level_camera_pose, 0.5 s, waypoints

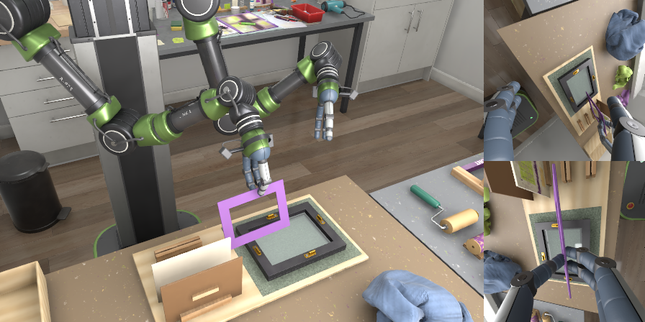R 51 632 734, 13 97 -23, -43 26 87, 0, tips 0 -6 145, 12 8 147, -12 8 146. L 239 605 937, -4 85 -53, -6 -53 -85, 126, tips 0 75 145, 12 -74 147, -12 -74 147. Base. Camera 809, 1 60 80, 100 -1 0
R513658434513597477457526587000t500500500i500500500m500500500 L560651484496585447494447415126t500500500i500500500m500500500 B500500500

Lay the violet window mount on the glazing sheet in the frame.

R535664437528586457462551577000t500525485i500478488m500480490
